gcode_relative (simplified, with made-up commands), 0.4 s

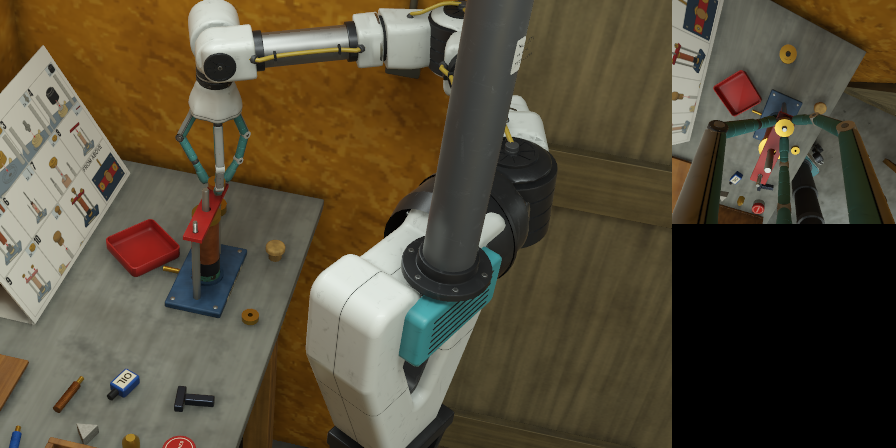R 586 -286 1001, 0 0 -100, -93 -38 0, 28, tips 0 -20 199, 19 10 199, -18 11 200. Base. Camera -365 636 2078, 45 -60 -66, -76 -65 8

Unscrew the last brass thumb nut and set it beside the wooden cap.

G91 G1 X0.0 Y0.4 Z8.4 A0.1 B0.0 C-44.0 S37.5
M100 (thumb) 0.0 -5.3 0.3
M100 (index) 4.7 3.5 0.4
M100 (middle) -3.7 2.0 0.2
